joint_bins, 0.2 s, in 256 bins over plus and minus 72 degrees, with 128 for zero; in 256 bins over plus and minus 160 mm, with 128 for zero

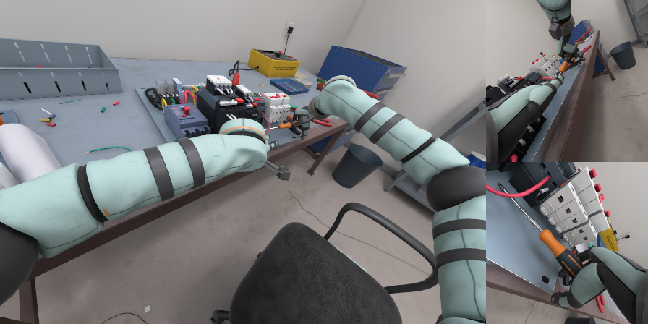R joints 99 90 -60 78 91 -77 41, 715 -508 30, -3 -28 -96, 99 -12 0, 9, tips 9 13 104, 19 49 105, 8 20 71. L joints 120 5 -67 61 64 -59 72, 622 -301 7, 10 -32 -94, -76 58 -28, 25, tips 47 -87 63, 22 -121 81, 3 -129 86. Torso joints 11. Base. Head -28 15. Camera 347 -46 314, 60 -45 -66, -41 -88 24

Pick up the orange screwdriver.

128 128 128 128 128 128 128 10 128 128 128 127 116 121 124 131 127 128 128 128 128 128 128 128 79 128 128 128 128 128 128 128 128 128 128 128 128 128 128 128
